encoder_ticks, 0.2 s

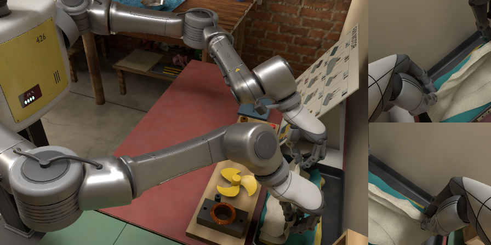R joints 81 34 -76 73 55 -61 64, 845 -75 79, 3 5 -100, 100 3 3, 0, tips 17 41 135, 26 54 136, 8 57 137, -11 52 132. L joints 77 39 -71 78 56 -60 56, 833 104 82, 3 -6 -100, -99 14 -3, 0, tips 18 -48 132, 24 -62 135, 7 -62 133, -11 -59 132. Torso joints 559. Base. Camera 785 -551 677, -30 72 -63, 92 39 1
2971,2435,1184,2880,2675,1356,2778,0,17,41,135,26,54,136,8,57,137,-11,52,132,2928,2489,1240,2941,2684,1367,2684,0,18,-48,132,24,-62,135,7,-62,133,-11,-59,132,559,0,0,2048

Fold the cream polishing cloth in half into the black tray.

2976,2454,1192,2921,2676,1333,2792,0,21,74,121,21,36,128,6,44,131,-11,52,131,2934,2509,1249,2980,2687,1343,2695,0,20,-66,123,22,-47,129,6,-60,132,-11,-59,132,559,0,0,2048
